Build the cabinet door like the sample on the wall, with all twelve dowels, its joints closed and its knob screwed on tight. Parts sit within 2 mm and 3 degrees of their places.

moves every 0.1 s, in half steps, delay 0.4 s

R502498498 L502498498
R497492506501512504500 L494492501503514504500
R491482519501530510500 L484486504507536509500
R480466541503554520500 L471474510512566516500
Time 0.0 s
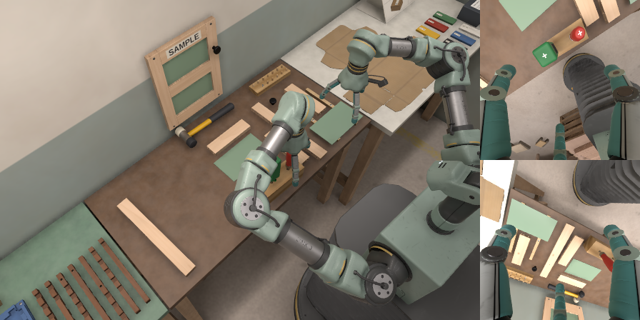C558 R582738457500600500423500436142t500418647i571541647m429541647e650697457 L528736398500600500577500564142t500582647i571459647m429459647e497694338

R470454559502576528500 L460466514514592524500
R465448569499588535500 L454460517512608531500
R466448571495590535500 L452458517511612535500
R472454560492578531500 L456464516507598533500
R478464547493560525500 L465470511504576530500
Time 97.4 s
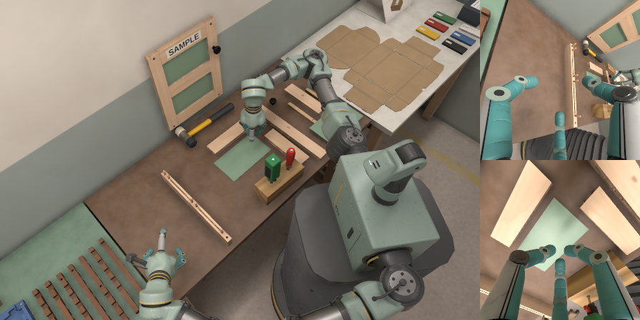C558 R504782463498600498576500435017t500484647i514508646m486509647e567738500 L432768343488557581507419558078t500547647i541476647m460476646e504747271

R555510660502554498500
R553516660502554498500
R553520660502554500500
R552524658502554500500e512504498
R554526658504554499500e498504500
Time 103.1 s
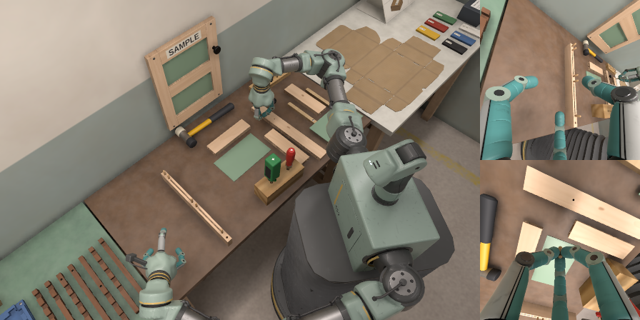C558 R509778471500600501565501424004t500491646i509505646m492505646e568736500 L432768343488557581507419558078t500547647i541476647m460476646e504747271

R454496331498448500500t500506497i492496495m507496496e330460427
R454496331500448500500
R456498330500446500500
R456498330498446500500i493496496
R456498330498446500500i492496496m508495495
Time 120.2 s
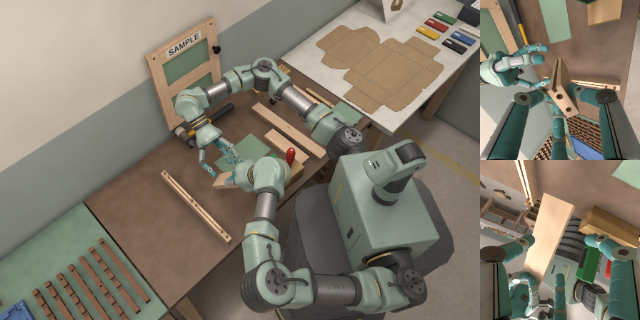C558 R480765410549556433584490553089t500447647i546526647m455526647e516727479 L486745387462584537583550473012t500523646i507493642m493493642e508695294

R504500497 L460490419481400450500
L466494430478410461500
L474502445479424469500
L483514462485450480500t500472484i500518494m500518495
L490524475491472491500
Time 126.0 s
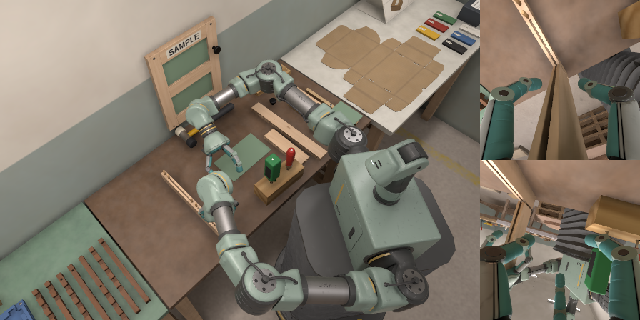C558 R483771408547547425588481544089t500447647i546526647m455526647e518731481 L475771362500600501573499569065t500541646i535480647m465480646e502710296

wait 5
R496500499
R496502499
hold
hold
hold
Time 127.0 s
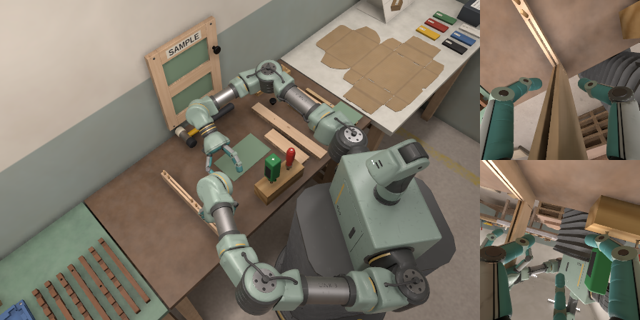C558 R483771408547547425588481544089t500447647i545526647m455526647e518731481 L475772362500600501573499569065t500541646i535480647m465480646e502710296

L503532495
L503508495
L503478495
L503446495498500500500
L503404495
L506366497
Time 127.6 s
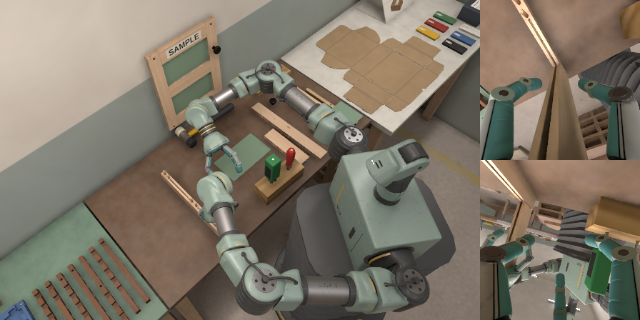C558 R483772408547547425588481544089t500447647i545526647m455526647e518731481 L475772362500600501573499569065t500541646i535480647m465480646e502710297

L508348499
L506346499
L504354499
L502368498
R502498498 L504396497
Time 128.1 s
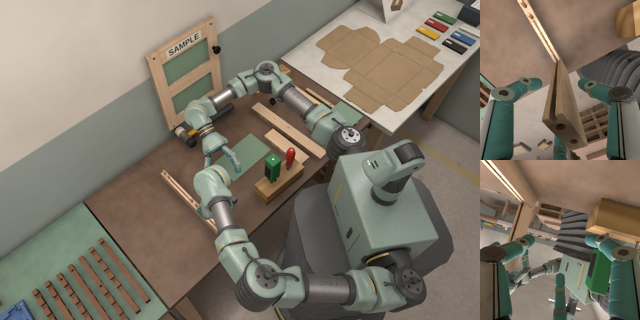C558 R482772408547547425588481544089t500447647i545526647m455526647e518731481 L475758362500600500573500569065t500541646i535480647m465480646e506698298

L504424497
L506456497
L504478497
hold
hold
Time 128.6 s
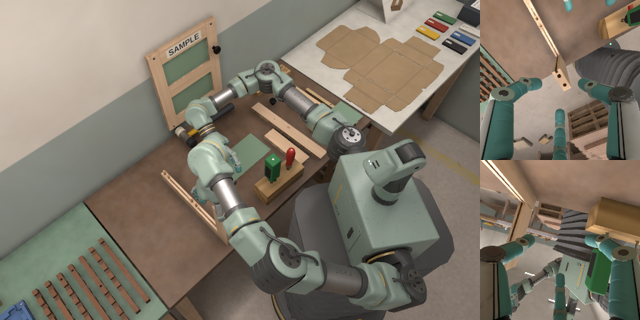C558 R482771408547547425588481544089t500447647i545526647m455526647e518731481 L475732362500600500573500569065t500541646i535480647m465480646e514683304

hold
hold
hold
hold
L504500497
hold
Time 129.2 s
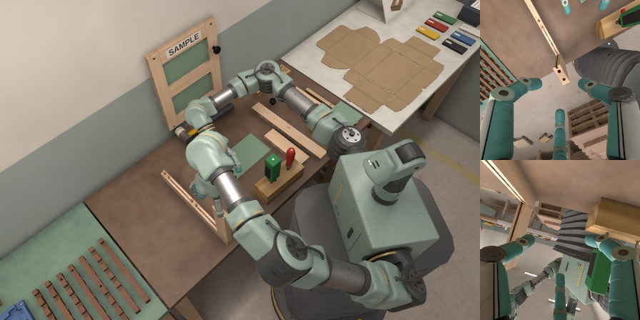C558 R482771408547547425588481544089t500447647i546526647m455526647e518731481 L475728362500600500573500569065t500541646i535480647m465480646e515682305

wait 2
B500500499
B499500493
B499499481
B498498468
B497498455
B496497444
B495497435
B494496429
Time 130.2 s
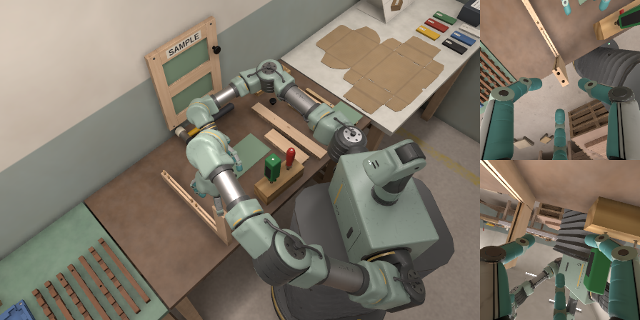C558 R486771414544547423590481539089t500447647i545526647m455526647e525731485 L476728368500600500576500565065t500541646i535480647m465480646e513682309

B494496425
B495496423
B495497425
B495497429
B495497436
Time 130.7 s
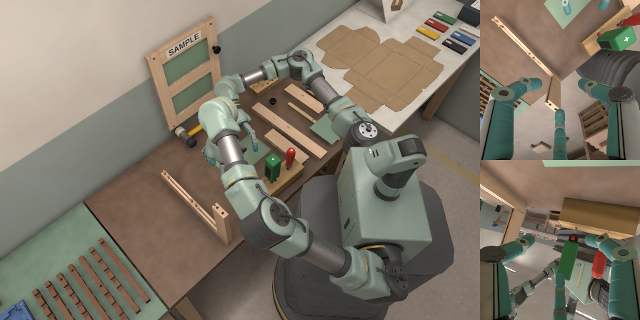C558 R503771438526547416596481519089t500447647i545526647m455526647e560731499 L483728394500600500588500547065t500541646i535480647m465480646e506682331

B496497444
B497498455
B498498467
B498499481
hold
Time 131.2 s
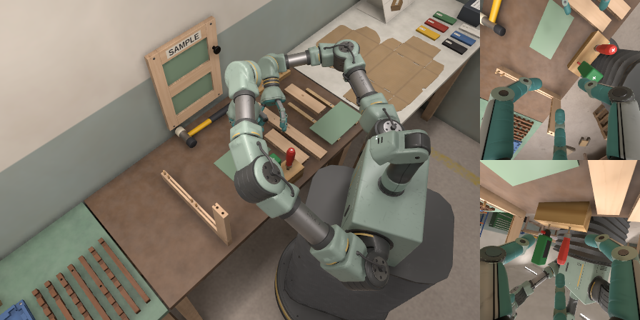C558 R529771460503547412598481494089t500447647i546526647m455526647e599731505 L499728423500600500597500523065t500541646i535480647m465480646e505682355

hold
hold
hold
hold
R503504495514494510500t500502500i498499500m502499500 Lt500498500i498501500m502501500
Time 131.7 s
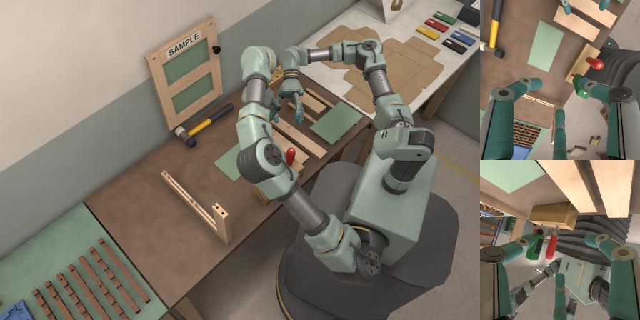C558 R539771465496547412597481486089t500447647i546526647m455526647e609731504 L506728431500600500599500515065t500541646i535480647m465480646e506682362

R501512492527488520500t500503500i496498500m504498500 Lt500490500i491505500m509505500
R500520486545476530500t500510499i487493498m513492498 Lt500497500i495503499m504503499
R500528484556468539500t500503500i496498500m504498500 Lt500489498i486509496m514508496
R501534482564460540500t500500501i501501500m499501500 Lt500496500i496502500m504502500
R501536482568456541500t500497501 Li498501501
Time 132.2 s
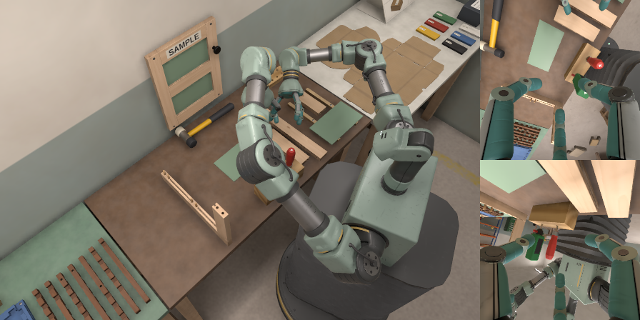C558 R539773465496551414598486487086t500449647i544525647m456526647e610731504 L506728432500600500599500515060t500538646i533481647m467481646e506682362

R501538482570450537500t500498500m496502500 Lt500498500i497502500m503501500
R499538482569446533500 Lt500489496i485509494m514508494
R499538482568442527500 Lt500498500i497502500m502502500
R499538482568442523500e450460489 Lt500503501i505497502m496498502
R499536482567442517500 Lt500506503
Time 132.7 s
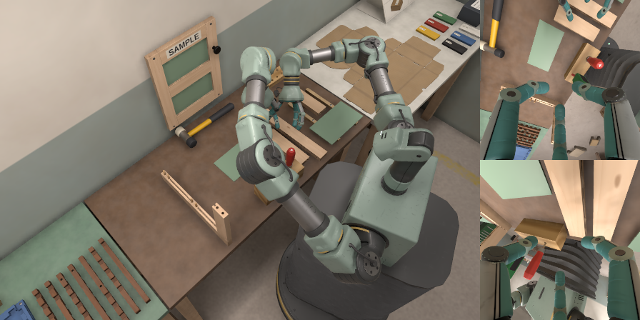C558 R539780463498578438599510509080t500451647i541524647m459524646e610726504 L506728431500600500599500515043t500530646i525485646m474485646e506682362

R501534482562446512500
R502526486549454505500
R500520488537466503500
R501510494522480501500
R501504496
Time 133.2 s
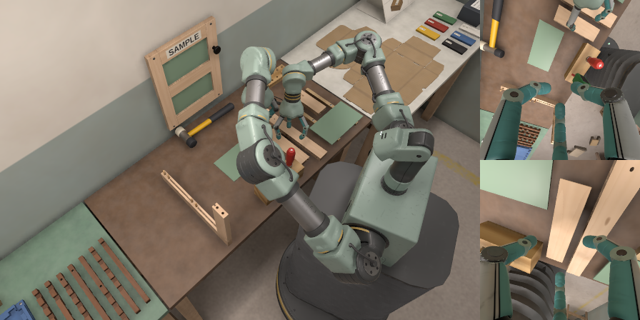C558 R539789461499599483583510556082t500451647i542524647m458524646e601719502 L506728431500600500599500515042t500530647i525486646m475486646e506682362

hold
hold
hold
hold
hold
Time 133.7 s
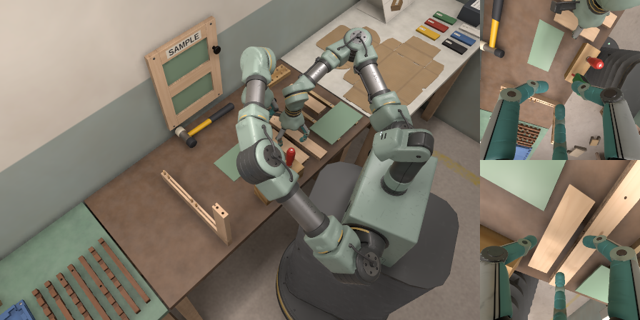C558 R539792461500600500573500568082t500451647i542524647m458524646e594716500 L506728431500600500599500515043t500530647i526485647m475485646e506682362

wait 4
R503496495
hold
R503496495
hold
hold
R502520498
R502542498
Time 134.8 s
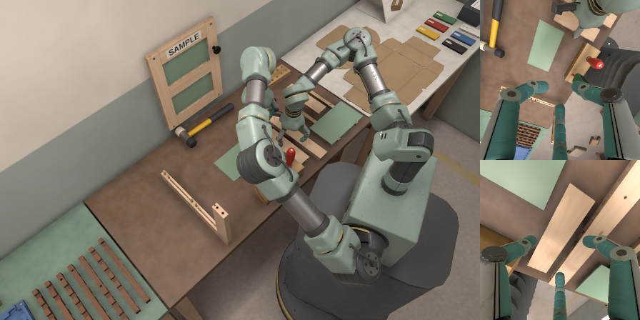C558 R539792460500600500573500568082t500451647i542524647m458524646e594716500 L506728431500600500599500515043t500530647i526485647m475485646e506682362

R502560498
R500562498500498500500
R500556498
R500544498t500504500i496498500m504498500
R501528496500500500500t500512500i490494500m510494500
Rt500506499i492495499m508495499
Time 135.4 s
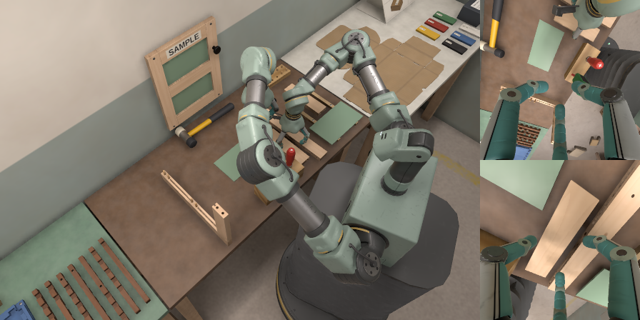C558 R539800460500600500573500568082t500451647i542524647m458524646e593720501 L506728431500600500599500515043t500530647i526485647m475485646e506682362

Rt500513497i483490496m517490496
R502500498t500522494i475484491m525484491
Rt500525493i475483490m525483490
R500492498t500530491i478482490m522482490 L499498494502496500500
R500468498t500528492i488483494m512483494 L498496484510478501500
